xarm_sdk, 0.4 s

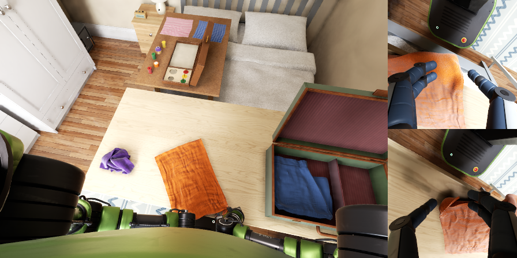R 173 -139 38, 16 13 -98, -55 83 2, 56, tips 0 -37 146, 12 35 147, -12 36 147. L 115 89 37, 16 -8 -98, -30 95 -13, 56, tips 0 37 146, 12 -36 146, -12 -36 147. Base. Head 8 62. Camera 94 9 1032, 46 7 -88, 14 -99 0
right.set_servo_cartesian([172.6, -138.6, 38.4, 178.9, 12.1, -146.6])
right.set_gripper_position(375)
right.move_thumb(0.0, -37.0, 145.6)
right.move_index(11.5, 35.4, 146.8)
right.move_middle(-11.5, 36.0, 146.6)
left.set_servo_cartesian([115.3, 89.4, 37.0, -172.6, 7.5, -161.6])
left.set_gripper_position(376)
left.move_thumb(0.0, 37.1, 145.7)
left.move_index(11.5, -35.9, 146.4)
left.move_middle(-11.5, -35.7, 146.8)
base.move(0.0, 0.0, 0.0)
head.move(8.1, 62.0)

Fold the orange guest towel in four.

right.set_servo_cartesian([171.9, -139.0, 42.6, 178.9, 12.1, -146.6])
right.set_gripper_position(376)
right.move_thumb(0.0, -37.5, 145.4)
right.move_index(11.5, 35.0, 146.8)
right.move_middle(-11.5, 36.1, 146.7)
left.set_servo_cartesian([115.6, 89.2, 40.8, -172.6, 7.5, -161.6])
left.set_gripper_position(381)
left.move_thumb(0.0, 37.2, 145.7)
left.move_index(11.5, -36.9, 146.4)
left.move_middle(-11.5, -35.9, 146.7)
base.move(0.0, -0.1, 0.0)
